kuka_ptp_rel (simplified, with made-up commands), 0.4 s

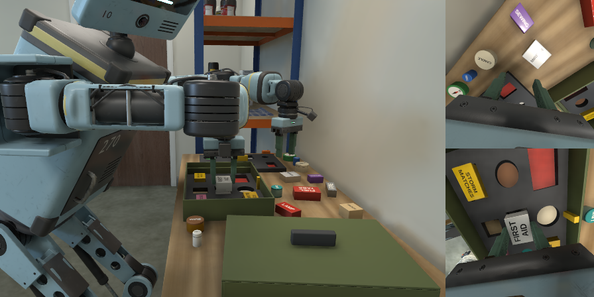R joints 122 7 -95 105 89 -85 -3, 394 45 50, 0 0 -100, 98 20 0, 43. L joints 127 42 -97 86 95 -87 0, 582 266 81, -1 0 -100, -68 -73 1, 57. Torso joints 349. Base. Camera 491 -792 341, -11 97 -23, 99 12 1

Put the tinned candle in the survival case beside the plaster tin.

R: PTP_REL {A1 -0.20, A2 -0.08, A3 -0.27, A4 0.05, A5 -0.30, A6 0.12, A7 -0.29}
R: GRIP(41.4)
L: PTP_REL {A1 -1.45, A2 -4.35, A3 -1.67, A4 -18.81, A5 0.91, A6 1.70, A7 -6.11}
